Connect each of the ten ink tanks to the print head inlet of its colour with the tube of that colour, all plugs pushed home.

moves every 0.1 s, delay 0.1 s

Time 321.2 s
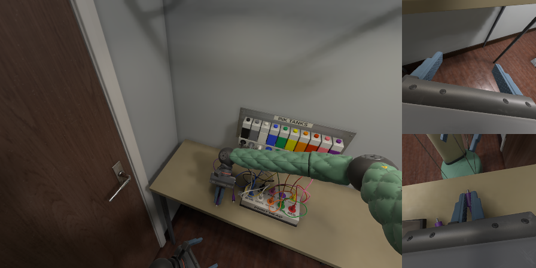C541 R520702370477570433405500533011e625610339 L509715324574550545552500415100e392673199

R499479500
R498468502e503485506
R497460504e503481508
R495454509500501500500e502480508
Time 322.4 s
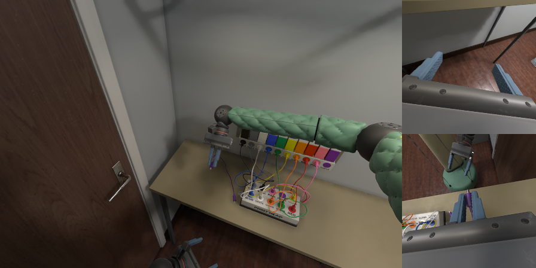C541 R511648387474571434407500537013e625585349 L509715324574550545552500415100e392673199

R487449523500502500500e483479514
R488450522e483479513
R488448522500502500500e481478514
R489450520e482479512
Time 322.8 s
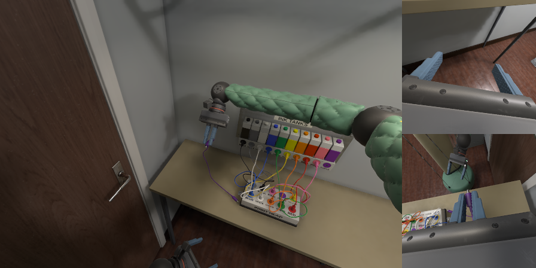C541 R506627397473570435408501539013e619575354 L509714324574550545552500415100e392673199

R490449519499501501500e481479512
R492450517499502501500e484478510
R492450515e484478509
R493448512500502500500e485480508
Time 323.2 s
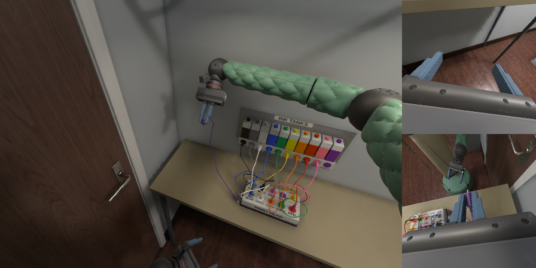C541 R502606405471570435409500541013e614565357 L509714324574550545552500415100e393673198

R494450509499502500500e486481507
R497457504e491483504
R498458502499501501500e493484503
R499452500499502501500e493481503 Le502501504
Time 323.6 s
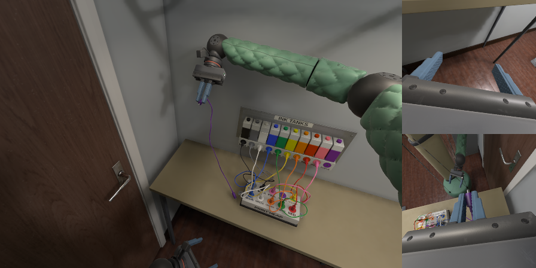C541 R501587408469569434410501543013e612556359 L509714324574550545552500415100e393673198

R500443499499502501500e493477503
R500450499e492478503
R500467498499501500500e493487502
R499470499499502500500e493488502
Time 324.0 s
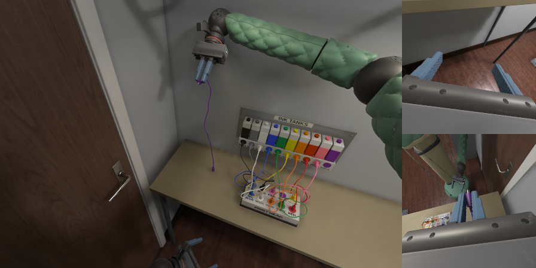C541 R500569408467568434411500545013e611548359 L509714324574550545552500415100e393673198

R500470499e492489503
R500473499500501501500e492491503
R500478499e493492502
R500485498
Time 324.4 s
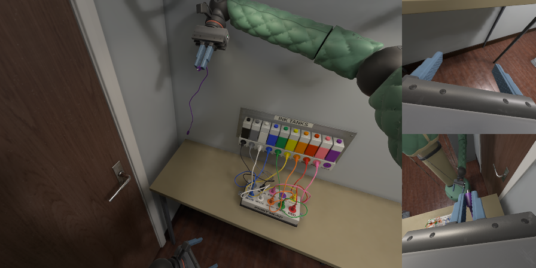C541 R500557408465567435412500547013e610541359 L509714324574550545552500415100e393673198

R500489498
R500494498
hold
hold
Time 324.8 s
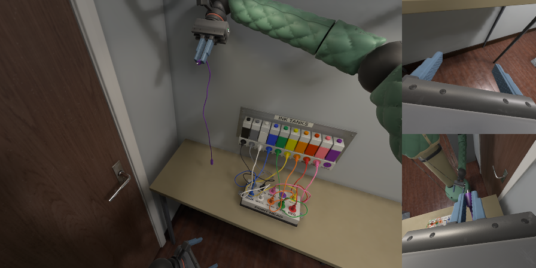C541 R500554408465567435412500547013e610540359 L509714324574550545552500415100e393673198

hold
hold
R501498498
hold
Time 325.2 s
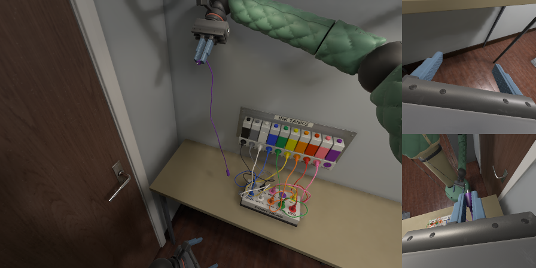C541 R500554408465567435412500547013e610540359 L509714323574550545552500415100e393673198

R501499498
R501499498
hold
hold
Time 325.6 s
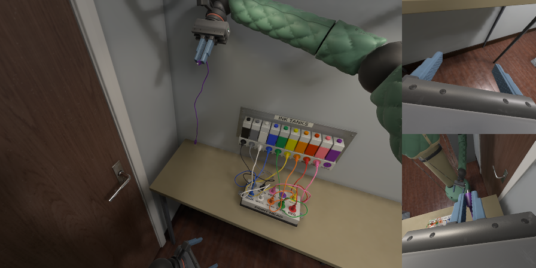C541 R500554408465567435412500547013e610540359 L509714324574550545552500415100e393673198

hold
R499512500502500498500
R498525501505500497500
R502531500512500494500e502502500
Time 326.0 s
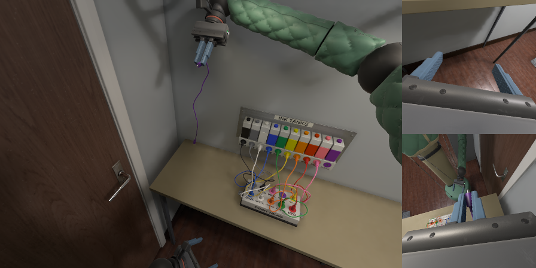C541 R499560409467570437412500547013e610542359 L509714324574550545552500415100e393673198

R508530500518499491500e507490497
R514529498523499488500e512485494
R517531498525499487500e515487492
R519530498526499487500
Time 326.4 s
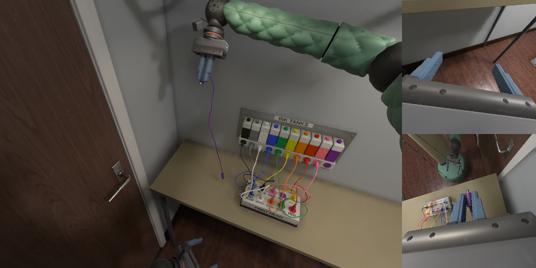C541 R504574409481590461411500546013e617537356 L509714323574550545552500415100e393673198

R520529498525499488500
R522531497525498487500
R524530497525498487500e517491490
R526529496526499487500e518491489
